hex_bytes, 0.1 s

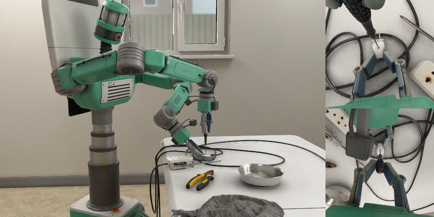R 179 306 1400, 0 100 0, 54 0 84, 16. L 151 409 1410, 68 72 -15, -22 0 -98, 17. Base. Camera 1168, 0 15 99, 100 1 0

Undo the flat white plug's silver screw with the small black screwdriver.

8077F97FE8097FBAA6EF1800800800800800800EA5800800800
